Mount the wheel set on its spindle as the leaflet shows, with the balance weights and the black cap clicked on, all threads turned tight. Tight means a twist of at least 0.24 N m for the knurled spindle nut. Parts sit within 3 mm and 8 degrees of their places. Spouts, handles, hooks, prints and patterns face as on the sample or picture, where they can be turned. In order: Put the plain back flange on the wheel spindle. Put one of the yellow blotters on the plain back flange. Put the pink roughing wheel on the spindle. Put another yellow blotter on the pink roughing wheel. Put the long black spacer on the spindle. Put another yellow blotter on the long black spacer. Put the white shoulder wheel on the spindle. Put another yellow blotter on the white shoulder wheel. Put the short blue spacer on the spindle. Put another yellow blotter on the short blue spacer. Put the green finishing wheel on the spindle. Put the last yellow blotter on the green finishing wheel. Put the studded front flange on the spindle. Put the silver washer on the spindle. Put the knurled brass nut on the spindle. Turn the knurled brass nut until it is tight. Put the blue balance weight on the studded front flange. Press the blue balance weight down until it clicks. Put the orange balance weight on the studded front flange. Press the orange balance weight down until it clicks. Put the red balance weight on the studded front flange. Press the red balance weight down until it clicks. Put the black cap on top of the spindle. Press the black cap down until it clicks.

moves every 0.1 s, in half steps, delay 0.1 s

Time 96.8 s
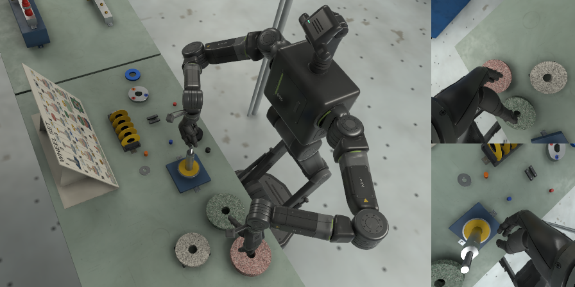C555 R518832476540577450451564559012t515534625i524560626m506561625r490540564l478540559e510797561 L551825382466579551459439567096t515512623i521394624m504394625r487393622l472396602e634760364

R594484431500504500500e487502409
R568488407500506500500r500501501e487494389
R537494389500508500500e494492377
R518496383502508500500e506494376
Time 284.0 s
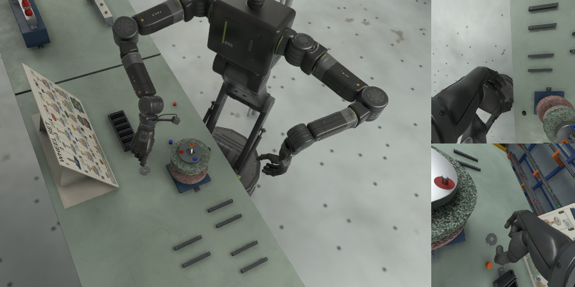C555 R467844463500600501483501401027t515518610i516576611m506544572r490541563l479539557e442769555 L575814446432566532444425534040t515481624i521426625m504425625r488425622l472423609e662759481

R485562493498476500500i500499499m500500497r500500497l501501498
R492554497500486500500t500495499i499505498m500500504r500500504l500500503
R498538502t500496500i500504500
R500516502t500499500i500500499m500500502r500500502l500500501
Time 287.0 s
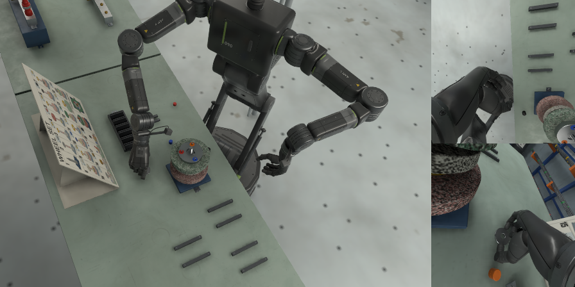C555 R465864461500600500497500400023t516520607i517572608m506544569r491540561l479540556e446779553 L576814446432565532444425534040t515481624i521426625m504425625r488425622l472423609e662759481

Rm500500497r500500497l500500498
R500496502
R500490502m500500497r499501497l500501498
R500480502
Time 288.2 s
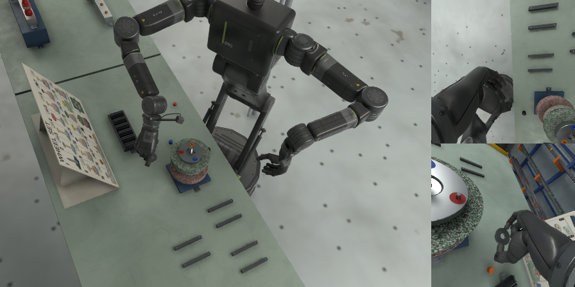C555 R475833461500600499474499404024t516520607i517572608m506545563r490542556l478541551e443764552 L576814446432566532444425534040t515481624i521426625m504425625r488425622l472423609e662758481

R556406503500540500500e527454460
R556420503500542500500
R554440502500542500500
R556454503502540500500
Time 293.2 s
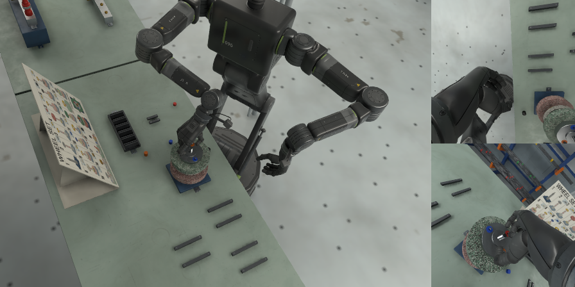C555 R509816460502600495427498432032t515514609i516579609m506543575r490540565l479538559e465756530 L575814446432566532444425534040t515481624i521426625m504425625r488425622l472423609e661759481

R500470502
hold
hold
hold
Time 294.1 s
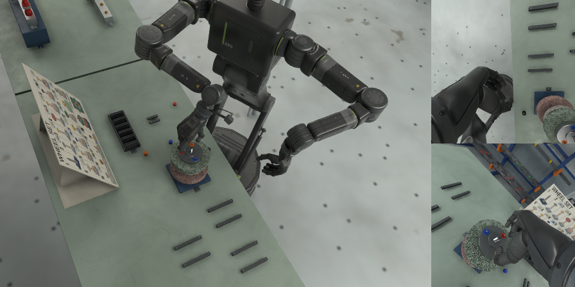C555 R509812460502600496427498432037t516512613i516585616m506543582r490540566l479539560e465755530 L576814446432565532444425534040t515481624i521426625m504425625r488425622l472423609e661759481

Rt499480507i507517505m501558536
Rt499488500i504504501m501543514
Rt499494498i504502499m501524501
Rt499497499
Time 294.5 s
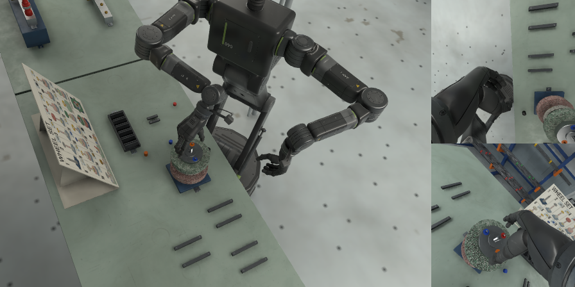C555 R509812460502600496427498432096t516490624i522603625m506599626r490540566l479539560e465755530 L576814446432565532444425534040t515481624i521426625m504425625r488425622l472423609e661759481

hold
hold
Ri500504499
hold
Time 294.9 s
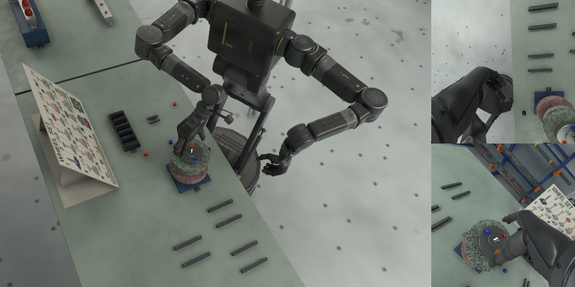C555 R509812460502600496427498432096t515487623i524603625m506606625r490540566l479539560e465755530 L576814446432565532444425534040t515481624i521426625m504425625r488425622l472423609e661759481

hold
hold
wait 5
R480496518t500507501i500496501m500498500
R457494535500502500500t500512501i500490501m500492500
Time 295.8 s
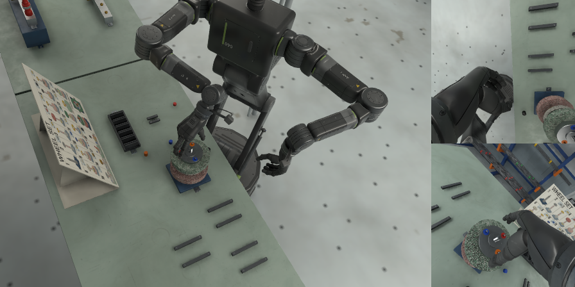C555 R509812461502600496427498431096t515489623i523605625m506606625r490540566l479539560e464755531 L576814446432565532444425534040t515481624i521426625m504425625r488425622l472423609e661759481

R429492552500504500500t500516501i500486501m500488500
R417492563500504500500t500514500i500488500m500488500e431488561
R406494573500504500500t499513500i500489500m500488500e426486572 Le500494500
R404494574502506500500t499506500i500489500m500488500e429488578
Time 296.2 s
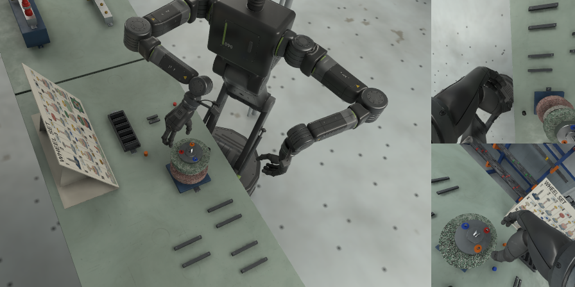C555 R493811472502600495425498433067t515508624i523588625m506591625r490540566l479539560e451753543 L575814446432566533444425534040t515481624i521426625m504425625r488425622l472423609e661759481

R402492574502506500500t500506500i500495500m500490500e428492590
R399496576502506500500i500496500m500495500e436496595
R401492576502506500500i500499500m500499500e441494602
R401490578t500509499i500494499m500497499r500500498l500500498
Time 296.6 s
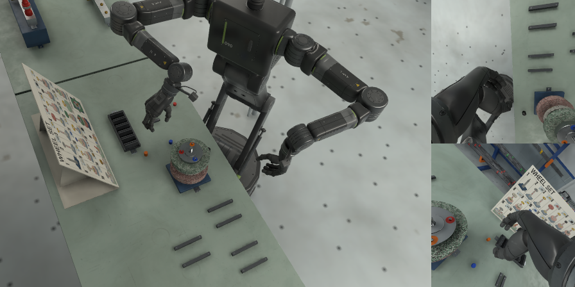C555 R473810487501600496423499437053t515513624i523581626m506582625r490540566l479539560e437752562 L576814446432565532444425534040t515481624i521426625m504425625r488425622l472423609e661758481

R401492576502506500500t500502500i500499500m500498500r499500500l501500500
R399492576t500498500m500499500r500500501
R402492574502506500500r500500501l500500501e473498614
R399492576502506500500e480496619
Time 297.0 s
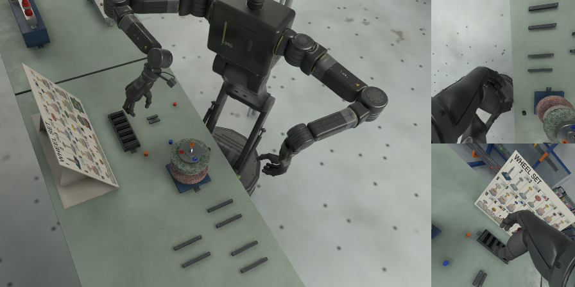C555 R454809501501600497421499439051t515514624i523580626m506580625r490540566l479539560e430752585 L576814446432565532444425534040t515481624i521426625m504425625r488425622l472423609e662759481

R401492576502506502500
R401494576502506502500
R401492576500506500500
R402494574500506500500
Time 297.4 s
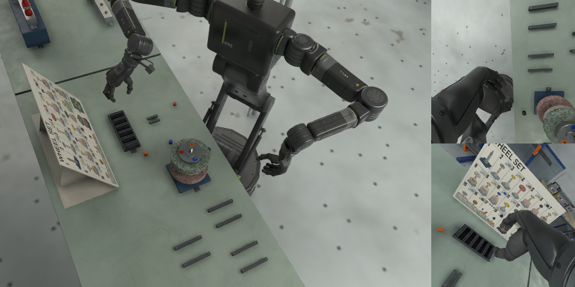C555 R434808516501600498418499442052t515513624i523580626m506580625r490540566l478539560e429753607 L575814447432565532444425534040t515481624i521426625m504425625r488425622l472423609e661759481

R400494574502506500500
R402494574502504500500
R400496572502506500500
R400504570
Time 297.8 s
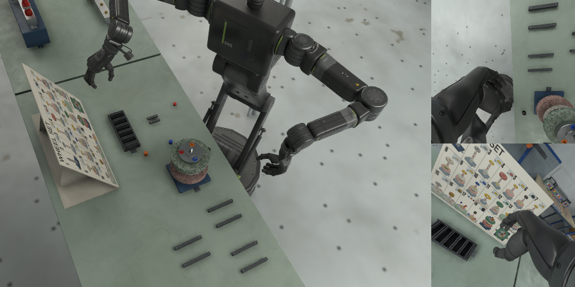C555 R415807530501600499416500445052t515513624i523580626m506580625r490540566l478539560e432756624 L575814447432566532444425534040t515481624i521426625m504425625r488425622l472423609e661759481

R396514564500506500500
R397524558
R398538548500504502500
R396550542502504502500
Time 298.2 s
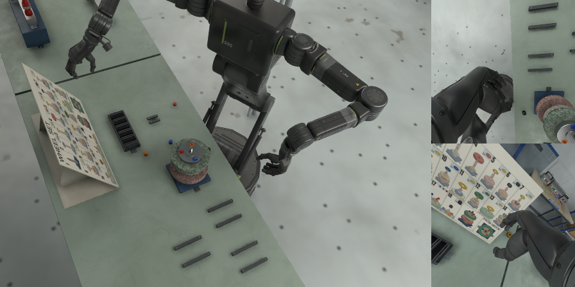C555 R394812542501600499415500448052t515513624i523580626m506580625r490540566l478539560e435758632 L575814447432566532444425534040t515481624i521426625m504425625r488425622l472423609e661759481

R399562534502506502500
R402566526e488500471 Le500500498
R404572520e481500460
R404570518500504502500
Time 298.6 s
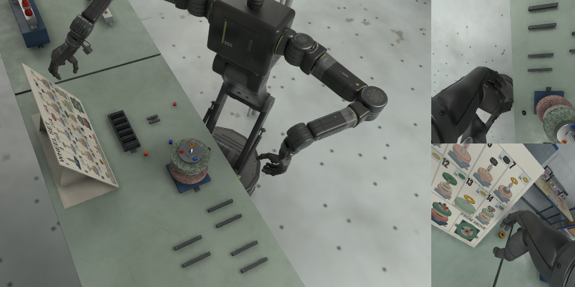C555 R374825548501600500414501450052t515513624i523580626m506580625r490540566l478539560e433758627 L575814447432566532444425534040t515481624i521426625m504425625r488425622l472423609e661759481

R406574518
R408572519500504500500
R420574516
R439574511500502502500
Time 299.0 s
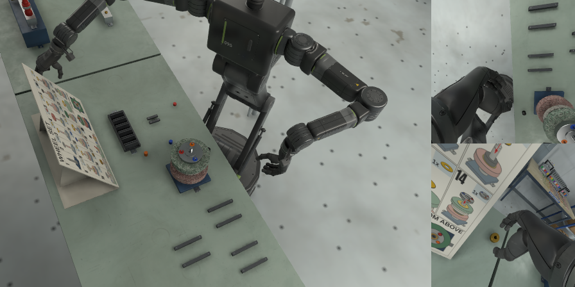C555 R356839552501600500412501452052t515513624i523580626m506580625r490540566l478539560e430763614 L575814447432566532444425534040t515481624i521426625m504425625r488425622l472423609e661759481

R465564505
R486550501
R498528498
hold
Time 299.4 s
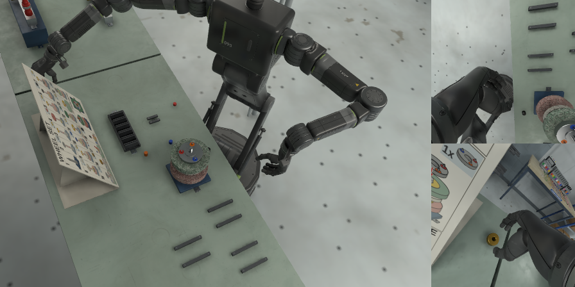C555 R351850553500600500412500452052t515513624i523580626m506580625r490540566l478539560e429769607 L575814447432566532444425534040t515481624i521426625m504425625r488425622l472423609e661759481

hold
hold
hold
hold
R504496500
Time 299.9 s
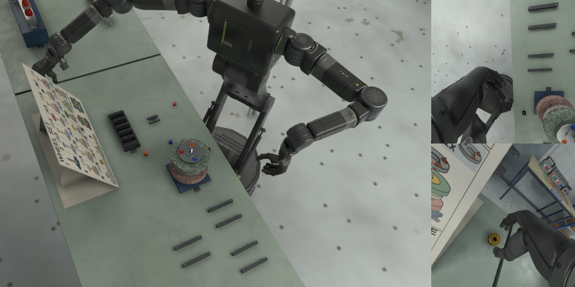C555 R351850553500600500412500452052t515513624i523580626m506580625r490540566l478539560e429769606 L575814447432566532444425534040t515481624i521426625m504425625r488425622l472423609e661759481

hold
hold
hold
R500510498500502500500
R500524496
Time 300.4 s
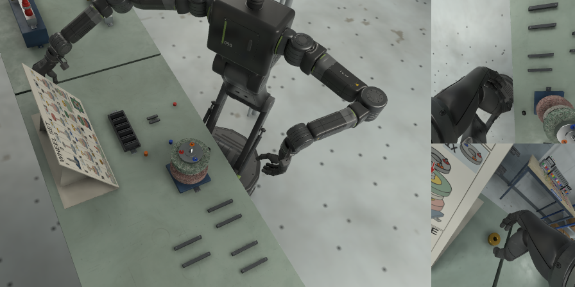C555 R351850553500600500412500452052t515513624i523580626m506580625r490540566l478539560e429769606 L575814447432566532444425534040t515481624i521426625m504425625r488425622l472423609e661759481

R502532498
R502528498
R502524500
R502520500
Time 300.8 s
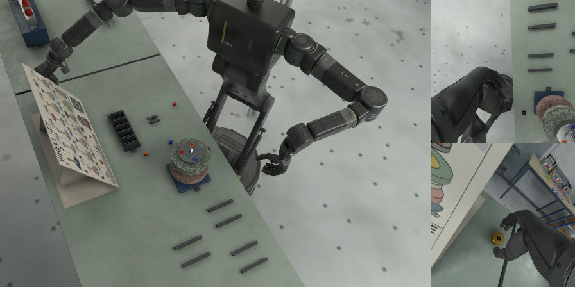C555 R351856552500600500412500453052t515513624i523580626m506580625r490540566l478539560e430773603 L575814447432566532444425534040t515481624i521426625m504425625r488425622l472423609e661759481

R502512500
hold
hold
hold
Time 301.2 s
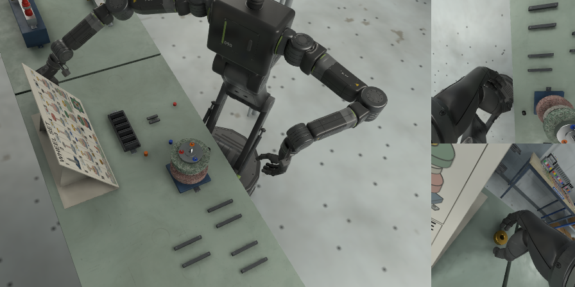C555 R351859552500600500412500453052t515513624i523580626m506580625r490540566l478539560e430775602 L575814447432566532444425534040t515481624i521426625m504425625r488425622l472423609e661759481

Rt500505500i500495500m500495500
hold
Rt500505500i500495500
Rt500504500i500495500m500496500
Rt500503500i500495500m500496500
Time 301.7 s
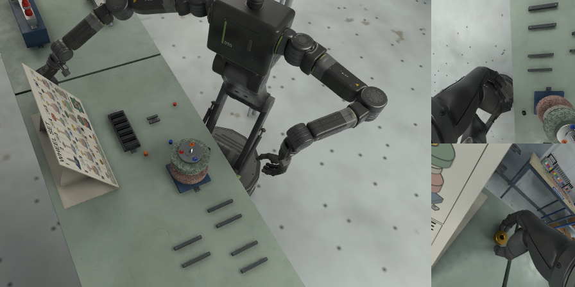C555 R351859552500600500412500453041t515519624i523574626m506575625r490540566l478539560e430774602 L575814447432566532444425534040t515481624i521426625m504425625r488425622l472423609e661759481

Rt500503500i500494500m500496500
Rt500503500i500494500m500496500
Rt500504500i500494500m500496500
Ri500499499m500496500
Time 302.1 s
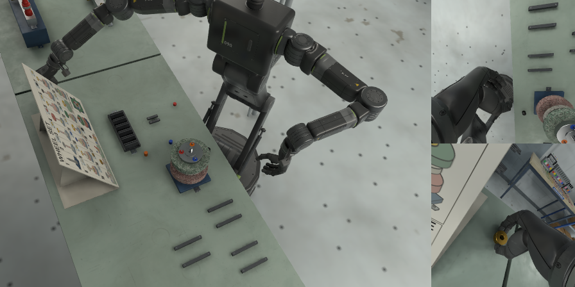C555 R351859552500600500412500453032t515522624i524567626m506569625r490540566l478539560e430774602 L575814447432566532444425534040t515481624i521426625m504425625r488425622l472423609e661759481

Rt500499500m500496500
Rt500504499i500496499m500499499
Rt501513497i499491499m500495498r500500497l500500498
Rt501516497m500495498l501500497
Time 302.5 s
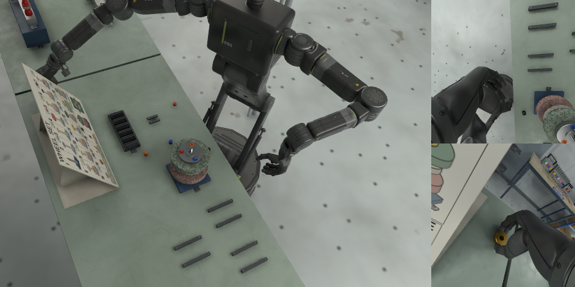C555 R351859552500600500412500453030t515523624i524566625m506568625r490540565l478539559e430774602 L575814447432566532444425534040t515481624i521426625m504425625r488425622l472423609e661759481

Ri499492498m500494498r500500497
Rt501516497i499491498m500493498r500500497l501501497
Rr500500497
Rt502517496r500500497l500500498
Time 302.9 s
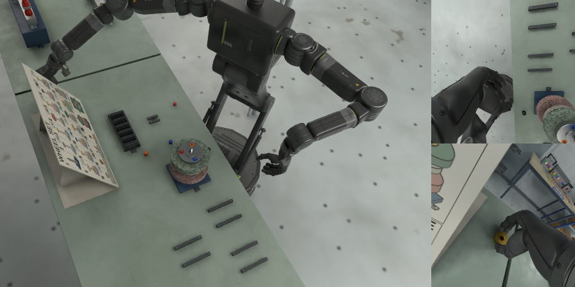C555 R351859552500600500412500453028t515523624i524565626m506568625r490540561l479540555e430774602 L575814447432566532444425534040t515481624i521426625m504425625r488425622l472423609e661759481

Rr500500497l500500498
Ri499491497l500500498
R500494500t502518495r500501498l500501498
R500476500t502519495i498490497m500492497r500501498l500501498
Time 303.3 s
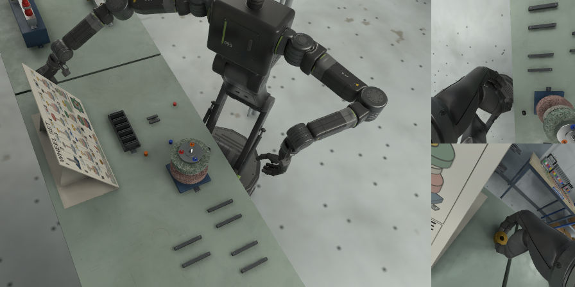C555 R351859552500600500412500453028t515523624i524565625m506568625r490540558l479540553e430774602 L575814447432566532444425534040t515481624i521426625m504425625r488425622l472423609e661759481

R502452500e494464520
R516430503500496500500t502520495i498489497r499501499l500501499
R536420505500490500500t503521494m500491496l500501499
R565422509500480500500r500502499
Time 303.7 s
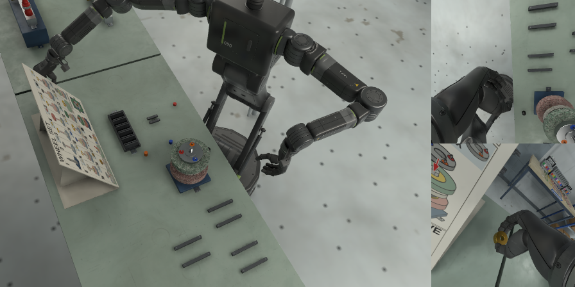C555 R354848552500600500413500450028t515524624i524565626m506568625r490541557l478542551e429766610 L575814446432566532444425534040t515481624i521426625m504425625r488425622l472423609e661759481

R589430511500472500500m499491497
R603434513500468500500
R607436511500468498500
R607436511500468498500
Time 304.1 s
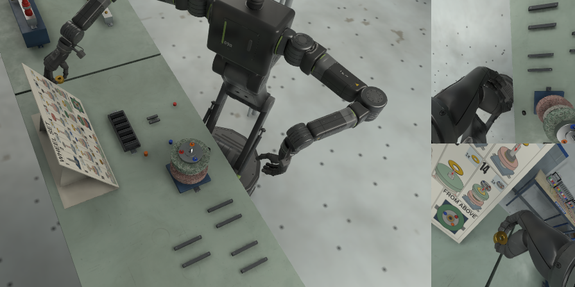C555 R372835555499600500424500435028t516524624i524566626m506568625r490543556l478542551e434760630 L575814447432566532444425534040t515481624i521426625m504425625r488425622l472423609e661759481

R608436509500466498500
R606438507500464498500
R606440501500462498500
R605444493500460498500
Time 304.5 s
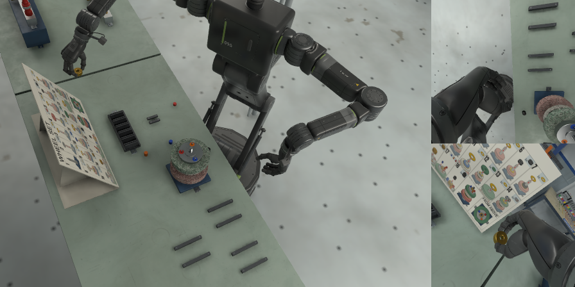C555 R393823556499600501441500419028t516524624i524566626m506568625r490543556l478542551e442759644 L575814447432566532444425534040t515481624i521426625m504425625r488425622l472423609e661759481

R602450480500458498500t501520495i498487496r499500500
R593462470500458498500
R584472459500458498500
R574480450500458498500
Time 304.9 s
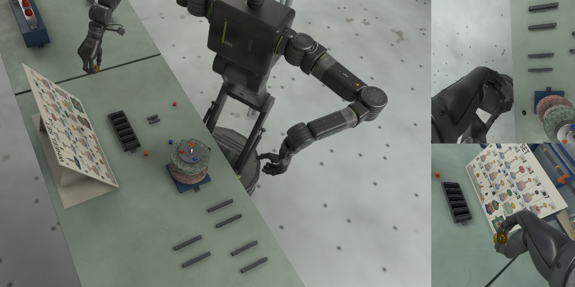C555 R411815552499600500466500406028t515524624i523565626m506567625r490543556l478542551e444758647 L575814447432566532444425534040t515481624i521426625m504425625r488425622l472423609e661759481

R567486443500458498500
R563490439500458498500
R561492439500458498500
R563492439500458500500
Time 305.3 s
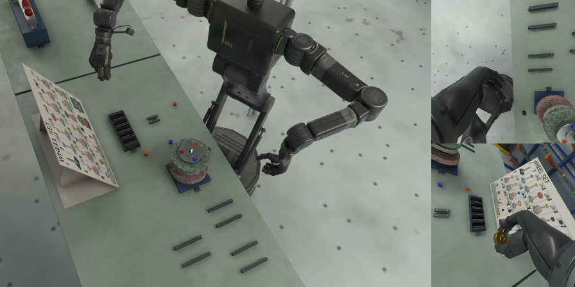C555 R424814540500600501494501400028t515524624i523565626m506567625r490543556l478542551e439758640 L575814447432566532444425534040t515481624i521426625m504425625r488425622l472423609e661759481

R561492439500458500500
R563492439500458500500e471492439 Le500500498
R561490439500460498500e473490434
R561490439498460500500e476488432 Le500498498
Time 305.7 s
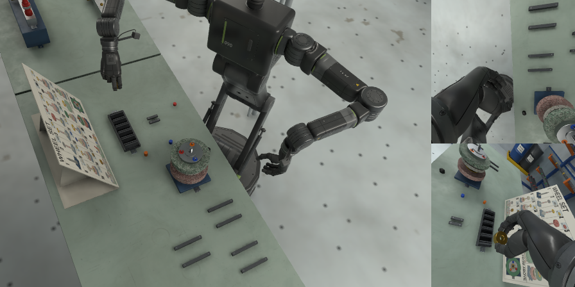C555 R436812528500600501523501403028t515524624i523565626m506567625r490543556l478542551e433757628 L575814447432566532444425534040t515481624i521426625m504425625r488425622l472423609e661759481

R561492441498458500500e480494428
R561492441500458500500e480492424
R561490441500458498500
R561490441500460500500
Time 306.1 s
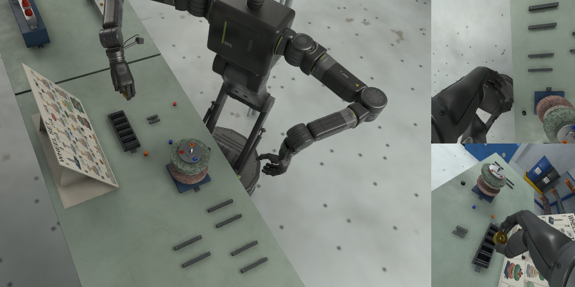C555 R448811516500600501549501413028t515524624i523565626m506567625r490543556l478542551e429755612 L575814447432566532444425534040t515481624i521426625m504425625r488425622l472423609e661759481

R561492441500460500500
R563490441498458500500
R563490441498458498500e502496406
R561492443500460500500
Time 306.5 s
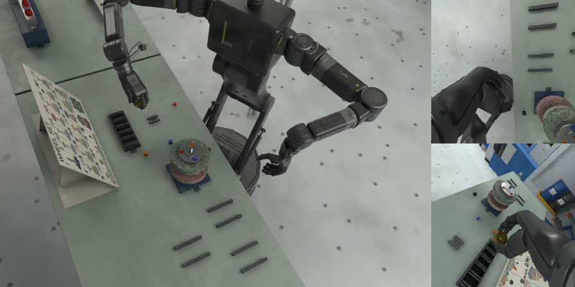C555 R460810504500600500572500430028t515524624i523565626m506567625r490543556l478542551e428755595 L575814446432566532444425534040t515481624i521426625m504425625r488425622l472423609e661759481

R561490441500460500500
R563492441500458500500
R563490443498458500500
R561490443498458500500e532502404
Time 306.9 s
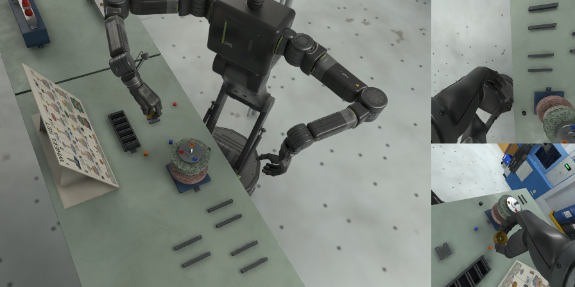C555 R473808492500600500588501453028t515524624i523565626m506567625r490543556l478542551e432756575 L575814446432566532444425534040t515481624i521426625m504425625r488425622l472423609e661759481

R561490443500460500500e538500401
R561490443500460500500e546502399
R563490443500460500500e554506400
R559492443498460500500t502521494m500492498e560502405
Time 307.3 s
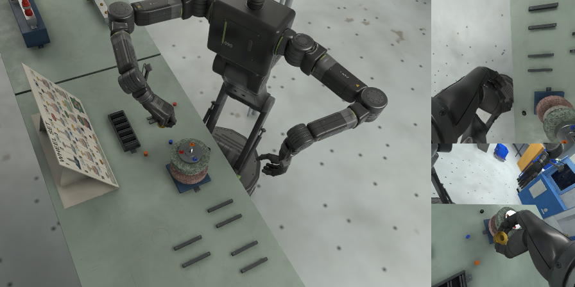C555 R485807480500600501598501479028t515524624i523565626m506567625r490543556l478542551e440757556 L576814446432566532444425534040t515481624i521426625m504425625r488425622l472423609e662759481

R561492443498458500500e572502402
R563492443498460500500e580500406
R567494443500464500500e592502407
R566502449500474502500e589502421
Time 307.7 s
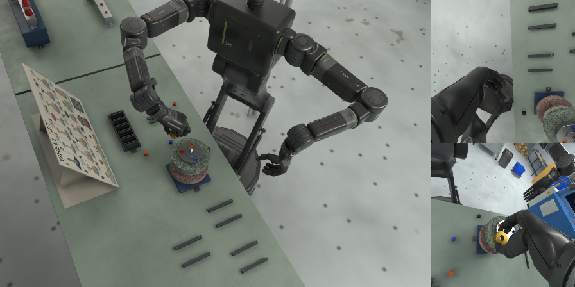C555 R497806468500600500600500507028t515524624i523565626m506568626r490543556l478542551e456757538 L576814446432566532444425534040t515481624i521426625m504425625r488425622l472423609e662759481

R566506455498484502500 Le500496498
R555510468
R540506477498498500500
R521504490
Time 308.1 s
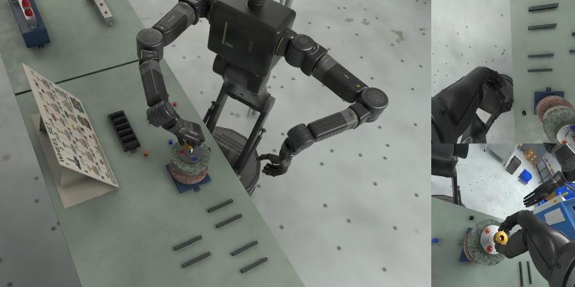C555 R509808461499600500599501514028t515524624i523565626m506568626r490543556l478542551e468758529 L576814446432565532444425534040t515481624i521426625m504425625r488425622l472423609e662759481

hold
hold
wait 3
R498498506
hold
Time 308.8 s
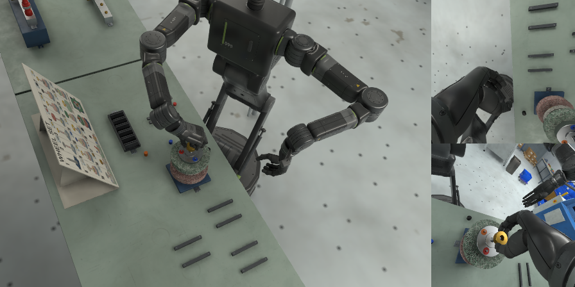C555 R510809460499600500599501514028t515524624i523565626m506568626r490543556l478542551e469758528 L576814446432565532444425534040t515481624i521426625m504425625r488425622l472423609e661759481

R498498506
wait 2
R500496504
hold
R500498506
R500498506498500500500
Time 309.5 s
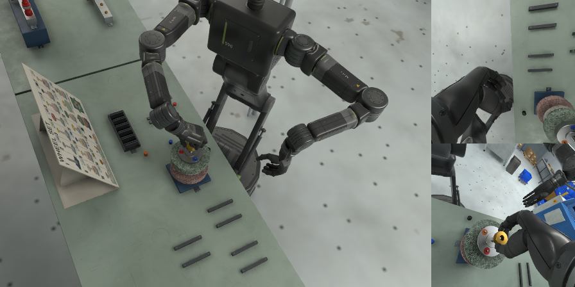C555 R510809460499600500599501514028t515524624i523565626m506568626r490543556l478542551e469758528 L576814446432565532444425534040t515481624i521426625m504425625r488425622l472423609e661759481

R499498508496500500500
R500498506496500500500
R500500506496500500500
R502502506
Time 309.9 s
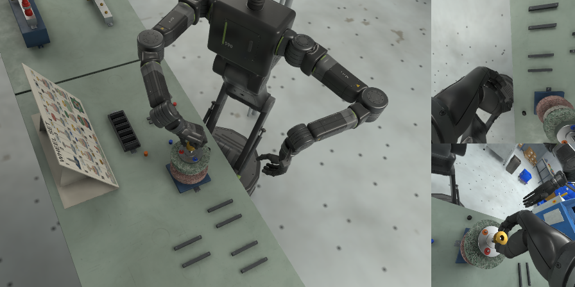C555 R510809461499600498599501514028t515524624i523565626m506568626r490543556l478542551e467759529 L576814446432565532444425534040t515481624i521426625m504425625r488425622l472423609e661759481

R502504506
R500506504
R498506502
R500504502
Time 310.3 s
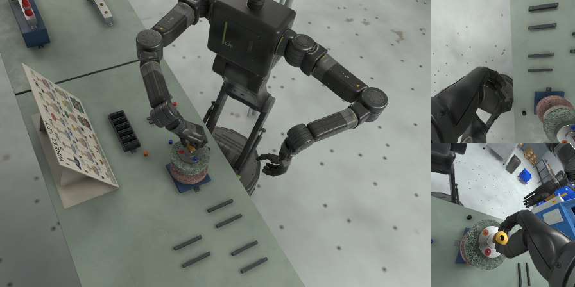C555 R510810461499600497599501514028t515524624i523565626m506568626r490543556l478542551e467759530 L576814446432565532444425534040t515481624i521426625m504425625r488425622l472423609e661759481

R500500504
hold
R500498504498500500500
hold
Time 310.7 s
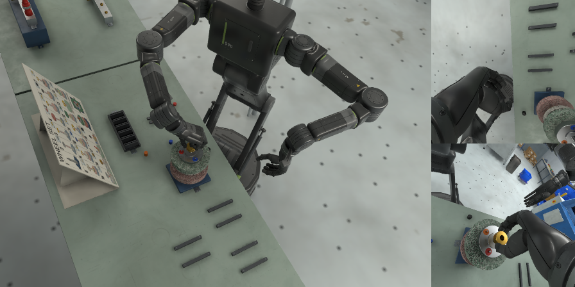C555 R510811461499600497599501514028t515524624i523565626m506568626r490543556l478542551e466760530 L576814446432565532444425534040t515481624i521426625m504425625r488425622l472423609e661759481

hold
R498504504
R498510504
R498516504
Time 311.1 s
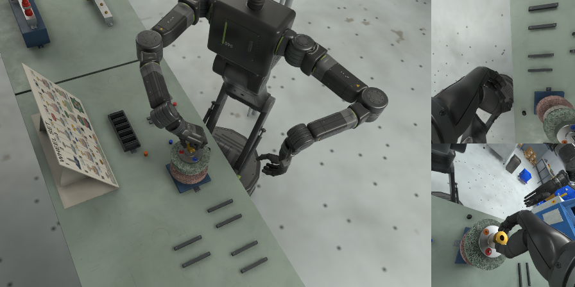C555 R510812461499600496599501514028t515524624i523565626m506568626r490543556l478542551e466761530 L576814446432565532444425534040t515481624i521426625m504425625r488425622l472423609e661759481

R500514502
R500510502
R500506504
R500502504
